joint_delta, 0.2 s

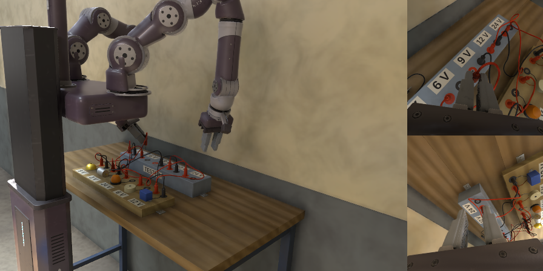R joints 46 47 -2 136 -113 -22 -4, 288 -312 1038, 13 35 -93, -94 33 -1, 27. L joints 6 45 50 116 -47 -63 149, 297 68 977, 35 -61 -71, -86 -50 1, 11. Torso joints 898. Base. Camera -512 -1049 1348, 70 67 -25, 70 -71 5

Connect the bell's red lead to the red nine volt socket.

R500500500500500500501500 L414504491484562482543489 B500500500
